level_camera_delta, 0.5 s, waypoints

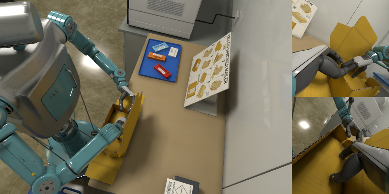R -53 976 412, 10 99 -3, 34 -1 94, 67, tips 15 4 124, 21 86 125, 4 86 125. L -44 925 509, -26 17 -95, -95 16 29, 25, tips 21 -33 122, 21 -71 125, 8 -74 124. Base. Camera 1843, 6 84 54, 100 -7 0

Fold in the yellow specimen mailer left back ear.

R499517497501500501485t500504501i501500500m500500501 L499512498501500503520t494515502i500495501m497496501 B500500500
